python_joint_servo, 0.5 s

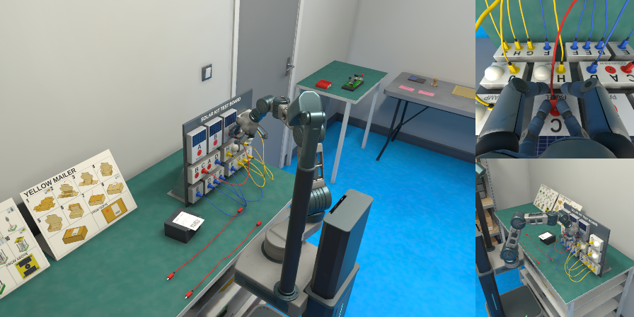R joints 99 -70 13 84 -26 49 -50, 526 -314 285, 58 1 -82, 57 72 41, 27, tips 0 -29 157, 29 0 157, 0 17 157, -20 0 158. Torso joints 585. Base. Camera -444 1044 1214, 49 -69 -53, -80 -60 4
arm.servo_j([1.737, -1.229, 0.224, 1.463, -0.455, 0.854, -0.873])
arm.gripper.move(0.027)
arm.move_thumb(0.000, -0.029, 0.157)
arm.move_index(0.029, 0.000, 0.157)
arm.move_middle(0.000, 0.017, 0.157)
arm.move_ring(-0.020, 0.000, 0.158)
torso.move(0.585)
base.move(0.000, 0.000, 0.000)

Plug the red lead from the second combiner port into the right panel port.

arm.servo_j([1.762, -1.254, 0.210, 1.501, -0.453, 0.770, -0.881])
arm.gripper.move(0.012)
arm.move_thumb(0.000, -0.029, 0.158)
arm.move_index(0.028, 0.000, 0.158)
arm.move_middle(0.000, 0.009, 0.154)
arm.move_ring(-0.004, 0.000, 0.151)
